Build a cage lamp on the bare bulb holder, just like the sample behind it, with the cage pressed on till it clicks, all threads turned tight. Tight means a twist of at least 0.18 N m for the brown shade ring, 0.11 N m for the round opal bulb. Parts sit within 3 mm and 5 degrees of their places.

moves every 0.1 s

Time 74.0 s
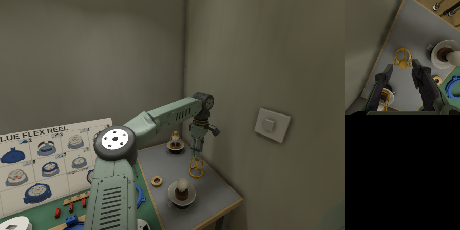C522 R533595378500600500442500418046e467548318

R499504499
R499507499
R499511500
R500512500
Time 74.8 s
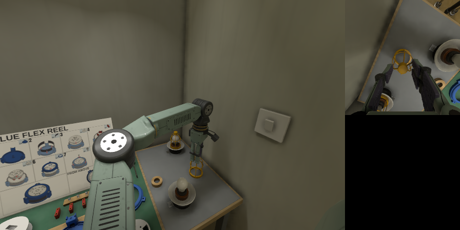C522 R532602378500600500442500419046e465551318

R500500500500500500468
hold
hold
hold
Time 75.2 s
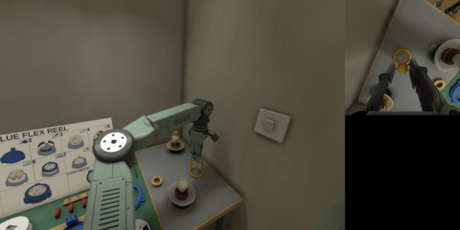C522 R532602378500600500442500419035e465551318

hold
hold
hold
hold
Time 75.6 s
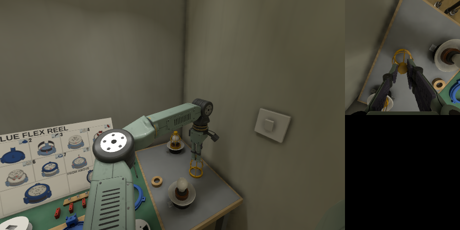C522 R532602378500600500442500419022e465551318

R500500500500500500490
hold
hold
hold
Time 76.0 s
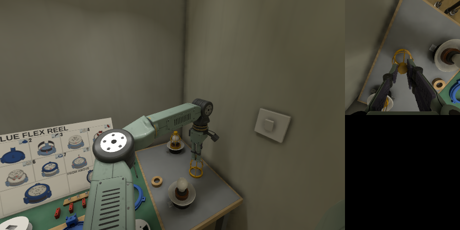C522 R532602378500600500442500419021e465551318

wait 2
R500495500
R499488499500499500500
R498474497500497500500
R496462494500496500500
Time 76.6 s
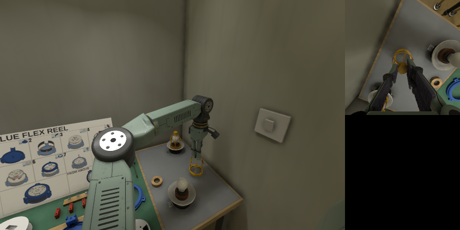C522 R532596378500600500444500417021e466548317

R493457488500496500500
R489458481500496500500e491482488
R485462474499496500500e483488487
R481467469499495500500e478489484
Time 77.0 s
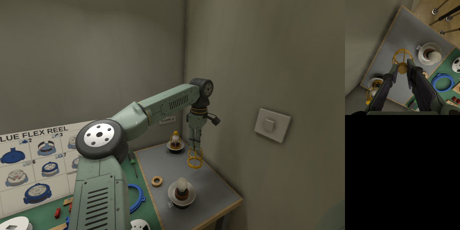C522 R527578370500600501449501414021e461541312

R479475466499495501500
R478481463499496501500
R477487460499496500500e467502483
R477494461499496500500e467509485
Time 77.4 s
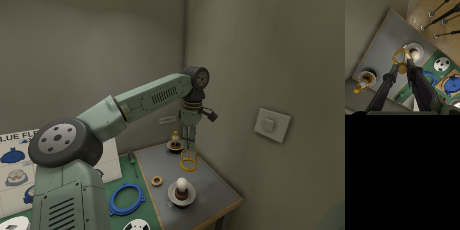C522 R518569354500600501455501411021e449538303

R480504469499496500500
R486510477
R493509488499499500500
R498506496499499500500
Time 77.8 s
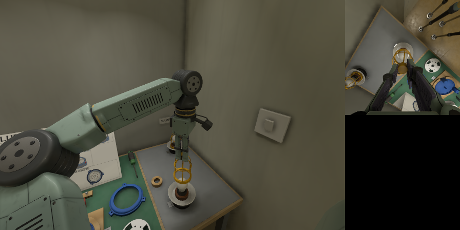C522 R512571344500600501458501409021e439540298

hold
R500502500
hold
hold
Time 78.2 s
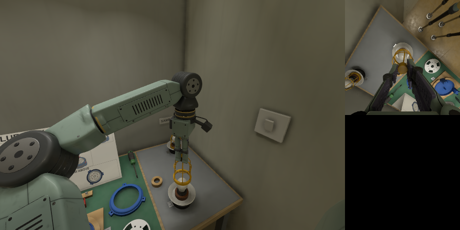C522 R512573343500600500459500409021e439540298

R500503500
R500509500
R500518500
R500525500
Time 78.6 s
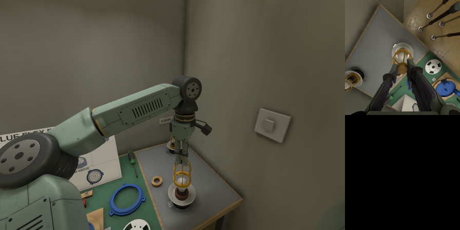C522 R512577343500600500459500409021e438542298

R500528501
R500527500
R500523500
R500518500
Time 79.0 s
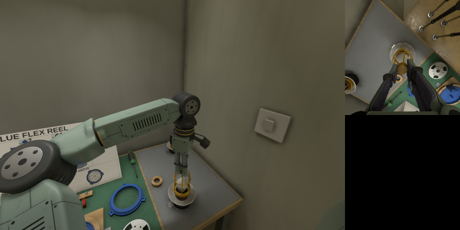C522 R512588343500600500459500409021e436547299

R500513500
R500509500
hold
hold
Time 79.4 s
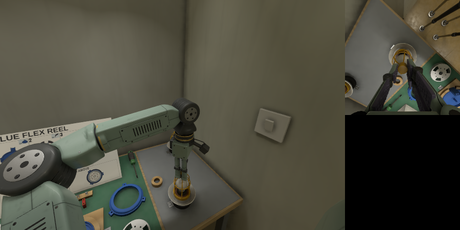C522 R512592343500600500459500409021e435549299

hold
R500504500
R500508500
R500509500
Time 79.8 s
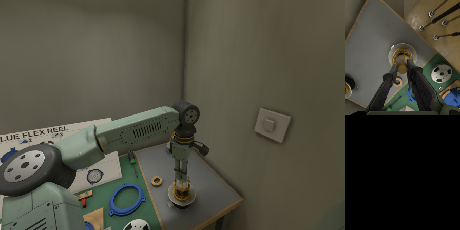C522 R512594343500600500459500409021e434550300

R500508500
R500511500
R499514500
R499515500
